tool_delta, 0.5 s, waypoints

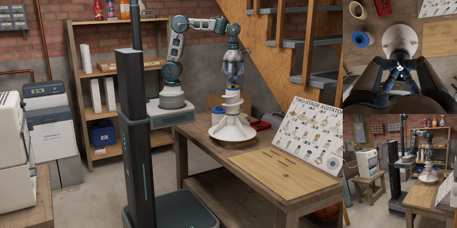R 331 338 1632, 0 100 0, -47 0 -88, 14, tips 0 -16 157, 16 0 157, 0 17 157, -15 0 157. Base. Camera 712, -1 31 95, 100 5 0

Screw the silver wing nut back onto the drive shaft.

R501500489500500500533t500481500i516500500m500514500r484500500 B500500500
